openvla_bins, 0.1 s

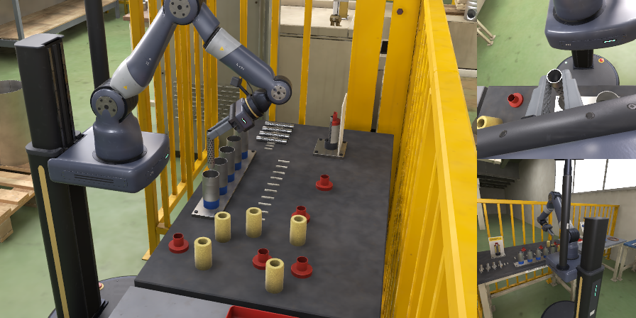R -72 -73 1601, -82 51 27, 1 -46 89, 18. Base. Camera 908, 0 -89 -45

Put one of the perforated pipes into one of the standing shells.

128 129 129 128 128 128 0 128 128 128
